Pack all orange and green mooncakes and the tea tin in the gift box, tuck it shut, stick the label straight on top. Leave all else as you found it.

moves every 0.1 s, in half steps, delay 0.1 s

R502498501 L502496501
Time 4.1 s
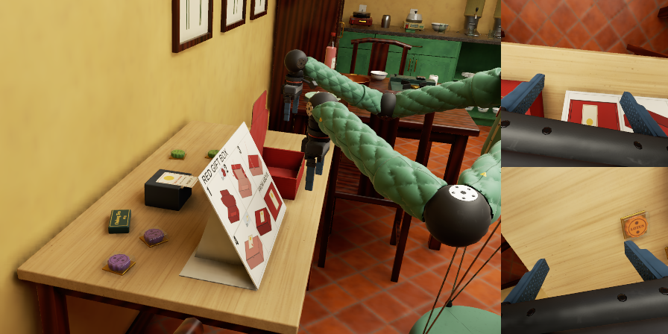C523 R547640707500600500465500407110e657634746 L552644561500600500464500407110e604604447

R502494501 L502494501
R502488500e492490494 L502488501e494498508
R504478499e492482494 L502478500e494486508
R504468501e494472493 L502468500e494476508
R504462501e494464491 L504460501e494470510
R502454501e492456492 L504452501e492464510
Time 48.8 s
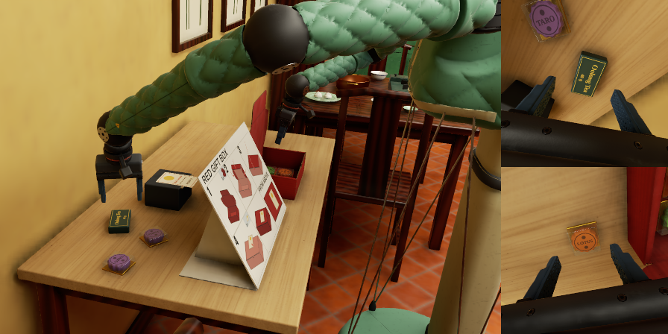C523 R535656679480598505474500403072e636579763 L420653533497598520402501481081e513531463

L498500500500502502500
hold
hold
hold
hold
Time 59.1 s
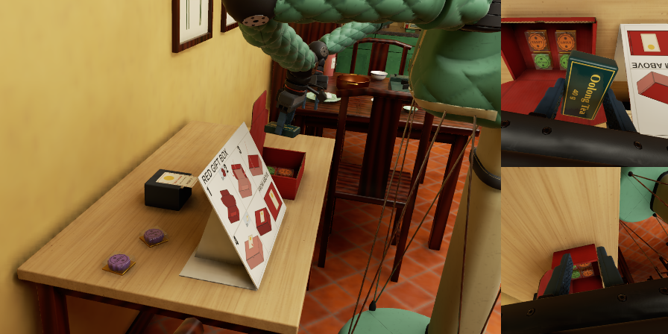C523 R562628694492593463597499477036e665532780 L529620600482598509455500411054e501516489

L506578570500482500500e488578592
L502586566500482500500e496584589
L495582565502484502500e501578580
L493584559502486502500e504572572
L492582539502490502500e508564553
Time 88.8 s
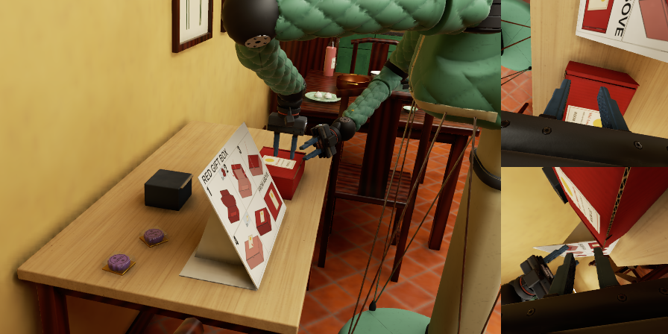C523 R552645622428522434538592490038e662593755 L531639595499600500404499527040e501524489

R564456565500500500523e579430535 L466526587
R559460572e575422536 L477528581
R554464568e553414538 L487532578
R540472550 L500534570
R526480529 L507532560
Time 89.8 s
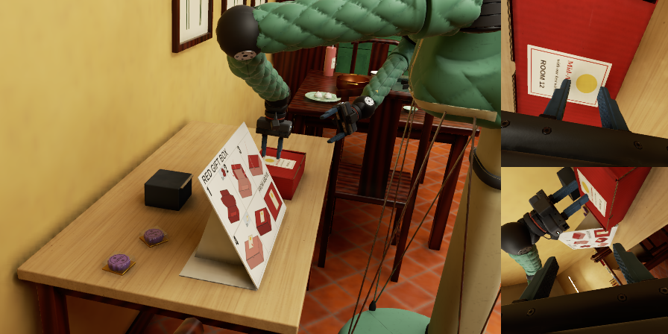C523 R571632644428522434538592490080e681565769 L525654628498600501404498527040e497537522

L502508498500500500500
L502494498
L506486497
L521478492e498490504
L539478487e498490502
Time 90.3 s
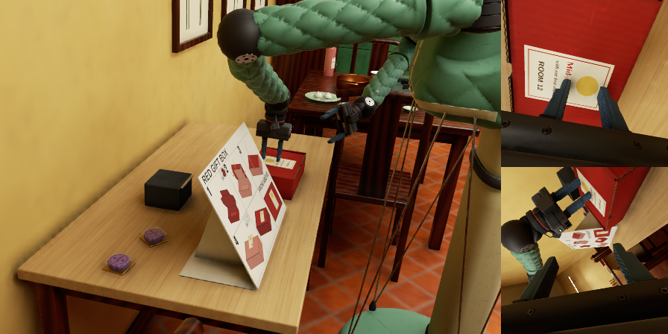C523 R572632644428522434538592490080e681565769 L525655629498600500404498527040e497538522

L549492484e500504504
L547506485e503516506
L531514488
L509516495
L502514498
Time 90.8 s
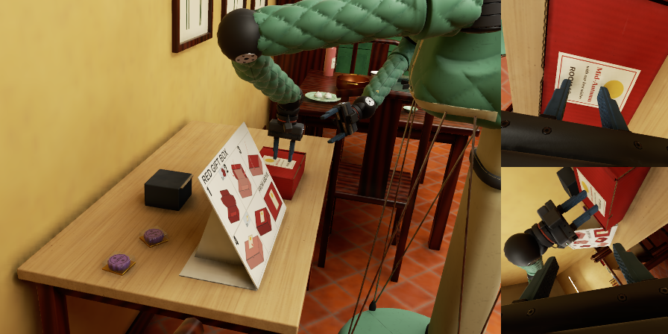C523 R572632644428522434538592490080e681565769 L535655626498600501404498527040e498539522

L500508500
R502496496
hold
hold
hold
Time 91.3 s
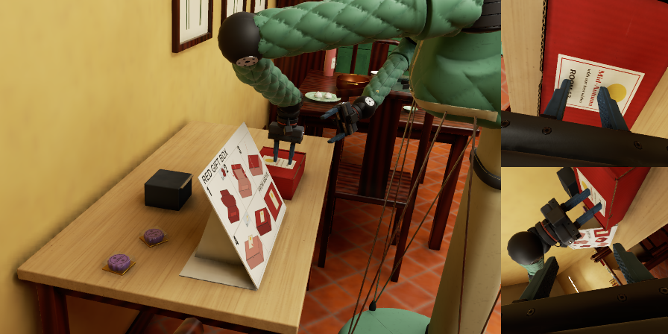C523 R572632644428522434538592490080e681565769 L535657626498600500404498527040e498540522

L502490498
L504474496500500500540
L507448487
L511426475e493452475
L517414454e495444460
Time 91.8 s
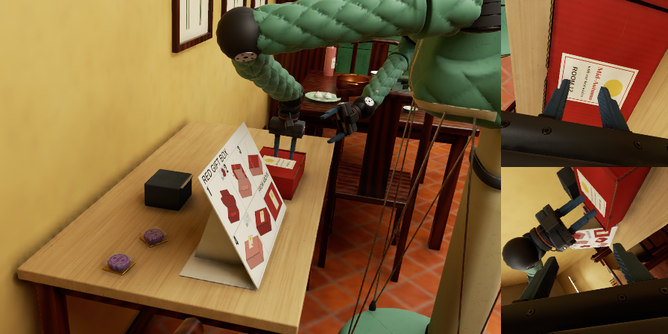C523 R571632644428522434538592490080e681565769 L535650624498600500404498526052e497537520

L523414439e498442444
L529424424e502450431
L533438416e507460425
L532454412e511466422
L532464414
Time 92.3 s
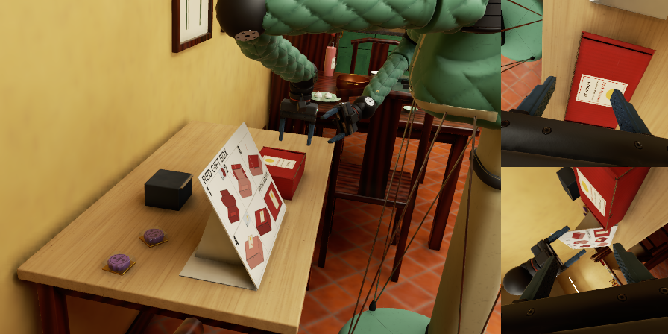C523 R572632644428522434538592490080e681565769 L541632609498600501404498527080e497523504

L526476433
L519484454
L510492479
hold
hold
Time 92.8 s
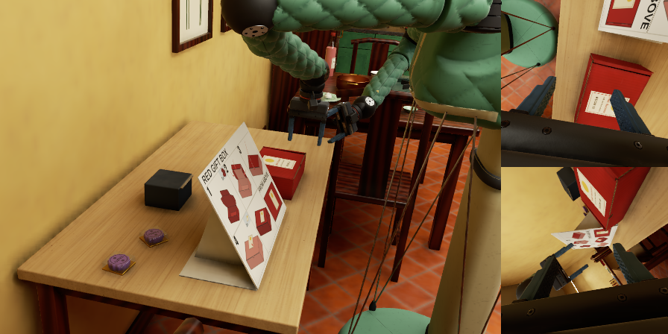C523 R572632644428522434538592490080e681565769 L547626594498600501404498527080e501519490

hold
L502498496
hold
L501498494
L499498494
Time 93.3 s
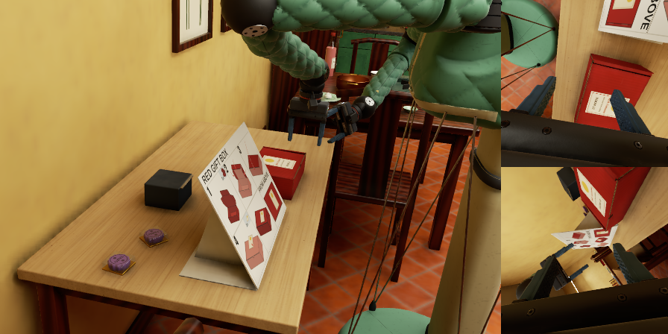C523 R572632644428522434538592490080e681565769 L547626594498600500404498527080e501519489

L499498494
hold
hold
hold
hold
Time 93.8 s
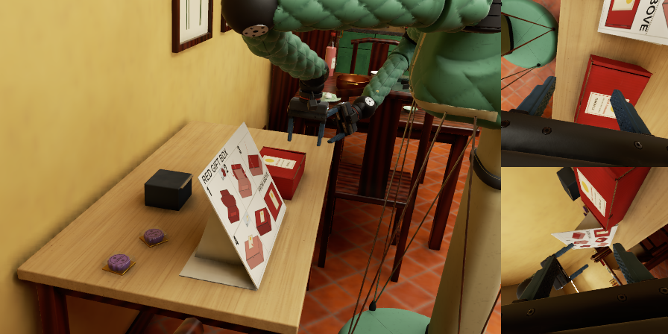C523 R572632644428522434538592490080e681565769 L547626593498600500404498527080e501519489

hold
hold
hold
hold
